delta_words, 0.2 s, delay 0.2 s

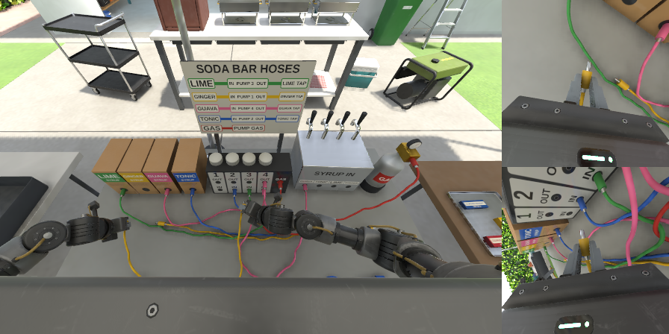R -26 695 292, -57 68 46, 69 70 -18, 16. L -507 735 238, -9 92 37, 96 -1 27, 16. Base. Head 0 54. Camera 823, 0 81 58, 100 0 0

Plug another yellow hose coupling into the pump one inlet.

R left 92 down 33 away 31 tipaway 3 ccw 9 tipright 6 close 16 L right 8 down 5 away 78 tipaway 2 cw 10 close 16 B500500500
